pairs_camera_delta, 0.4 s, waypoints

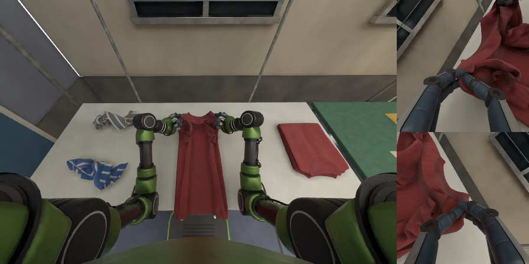R 104 -84 763, -43 -41 80, 40 -88 -24, 0, tips 0 -6 145, 12 -2 145, -12 7 147. L -105 -76 756, 41 -42 81, 42 87 24, 0, tips 0 6 145, 12 -3 146, -12 -6 147. Base. Head 0 55. Camera 1518, 0 -57 -82

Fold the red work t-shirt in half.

R: position x=+1 y=+5 z=-48 rotation rx=+15.4 ry=+1.2 rz=-6.8 thumb thumb_x=+0 thumb_y=+16 thumb_z=-8 index index_x=+0 index_y=-9 index_z=-5 middle middle_x=+0 middle_y=-14 middle_z=-6 | L: position x=-1 y=+5 z=-49 rotation rx=+15.1 ry=-1.5 rz=+7.1 thumb thumb_x=+0 thumb_y=-32 thumb_z=-21 index index_x=+0 index_y=+24 index_z=-14 middle middle_x=+0 middle_y=+27 middle_z=-16 | base forward=+0 left=+0 turn_left=+0.0 | head pan=+0.0 tilt=-0.2
